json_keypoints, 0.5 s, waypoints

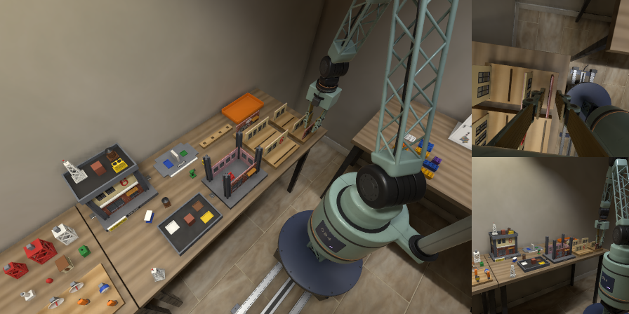R -159 -449 65, 0 0 -100, -19 98 0, 30. Base. Camera 640 36 930, -33 -49 -80, -83 55 1
{"arm": {"points": [-159.6, -449.0, 185.0, -154.4, -473.5, 65.0, -164.2, -424.2, 65.1]}, "base": [0.0, 0.0, 0.000]}

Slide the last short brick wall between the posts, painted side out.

{"arm": {"points": [-159.4, -448.5, 185.5, -157.2, -458.5, 65.5, -161.2, -438.7, 65.5]}}
